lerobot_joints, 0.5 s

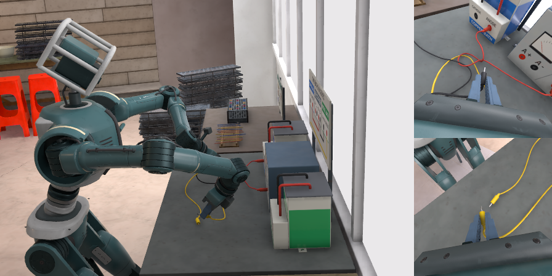R joints 98 23 -122 76 -38 78 -116, 431 -89 867, -52 28 -80, 48 88 0, 11. L joints 91 50 -111 124 -142 94 119, 471 272 884, 56 44 -70, 62 -78 0, 11. Torso joints 350. Base. Camera 571 -1661 1638, -7 95 -31, 100 6 -6
{"right_j1.pos": 98.4, "right_j2.pos": 23.1, "right_j3.pos": -121.9, "right_j4.pos": 76.1, "right_j5.pos": -38.2, "right_j6.pos": 78.0, "right_j7.pos": -116.3, "right_grip.pos": 10, "left_j1.pos": 90.8, "left_j2.pos": 49.5, "left_j3.pos": -110.8, "left_j4.pos": 123.8, "left_j5.pos": -141.8, "left_j6.pos": 94.1, "left_j7.pos": 119.1, "left_grip.pos": 10, "t1.pos": 350.3, "forward.pos": 0.0, "left.pos": 0.0, "turn_left.pos": 0.0}

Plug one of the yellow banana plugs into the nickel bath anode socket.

{"right_j1.pos": 100.1, "right_j2.pos": 31.2, "right_j3.pos": -122.9, "right_j4.pos": 78.9, "right_j5.pos": -35.3, "right_j6.pos": 68.9, "right_j7.pos": -103.6, "right_grip.pos": 0, "left_j1.pos": 89.7, "left_j2.pos": 33.2, "left_j3.pos": -109.5, "left_j4.pos": 115.9, "left_j5.pos": -142.3, "left_j6.pos": 88.9, "left_j7.pos": 113.8, "left_grip.pos": 0, "t1.pos": 350.7, "forward.pos": 0.2, "left.pos": 0.0, "turn_left.pos": 0.0}
